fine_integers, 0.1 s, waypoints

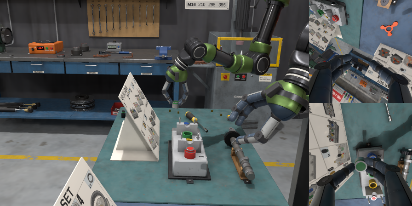R 533 -3 199, 0 -1 -100, -100 0 0, 21, tips 0 -20 144, 12 17 146, -12 18 146. L 405 577 326, 61 -33 -72, -1 91 -42, 42, tips 0 30 145, 12 -29 147, -12 -29 147. Base. Camera 569 1191 585, 4 -95 -32, -100 -5 1
53316,-250,19861,22210,-22180,99,2073,0,-2026,14417,1152,1747,14622,-1151,1768,14643,40543,57697,32580,-1979,24314,-5376,4203,0,3046,14546,1151,-2866,14654,-1152,-2870,14652,0,0,0

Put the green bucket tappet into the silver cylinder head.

49822,7879,18760,22442,-21948,-14,631,0,-688,13918,1152,547,14222,-1152,634,14284,40540,57695,32581,-1959,24286,-5354,4200,0,3056,14516,1151,-2901,14661,-1152,-2905,14659,-5,31,4
